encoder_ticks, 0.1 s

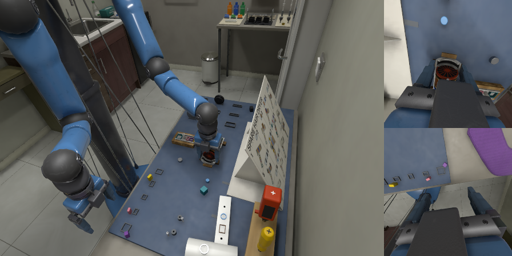R joints 45 -7 122 0 -115 -45, 290 -424 982, 0 0 -100, 0 -100 0, 94. L joints -32 26 62 0 -88 -58, 511 -57 891, 0 0 -100, -100 1 0, 62. Torso joints 806. Base. Camera 691 -586 1566, -31 67 -68, 93 35 -8
2557,1967,3435,2047,743,1539,94,1680,2345,2756,2047,1044,1384,62,806,0,0,2048

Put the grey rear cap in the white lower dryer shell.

2557,1966,3436,2047,743,1539,94,1680,2343,2773,2047,1029,1384,70,806,0,0,2048
